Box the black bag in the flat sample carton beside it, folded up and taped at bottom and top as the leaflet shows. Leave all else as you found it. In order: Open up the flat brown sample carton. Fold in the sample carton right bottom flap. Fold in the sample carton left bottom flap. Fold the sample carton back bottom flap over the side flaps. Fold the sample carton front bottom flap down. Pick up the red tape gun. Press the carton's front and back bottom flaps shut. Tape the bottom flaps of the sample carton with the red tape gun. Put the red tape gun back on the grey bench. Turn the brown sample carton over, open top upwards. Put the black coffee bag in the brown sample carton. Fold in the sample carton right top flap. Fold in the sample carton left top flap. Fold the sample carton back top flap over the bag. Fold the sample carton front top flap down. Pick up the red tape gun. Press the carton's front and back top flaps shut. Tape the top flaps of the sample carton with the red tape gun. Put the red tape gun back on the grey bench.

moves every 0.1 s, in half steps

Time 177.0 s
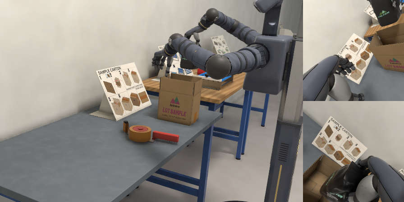C516 R559564767500600500409500542050t516513625i521577625m504577626r487580622l472580609e629533821 L520584691490597524536526410063t515492624i521414625m504414625r488413622l472412609e567558587

Rt499512499i500493500
Rt499512499i500494499m500496499
B500500500
Rt499515499i500492499
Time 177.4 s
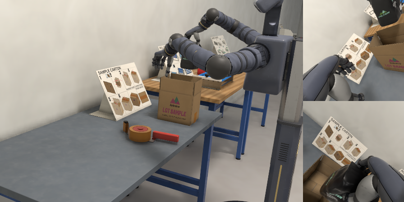C516 R559564767500600500409500542052t516511625i521578625m504578626r487580622l472580609e629533821 L521584691490597524536526410063t515492624i521414625m504414625r488413622l472412609e568558587

Rt499520498i499490499m501494499
Rt500524497i499488499m501493499r500498500l500498500
Rt500524496i499488498m500492498
Rt500521497m500493499
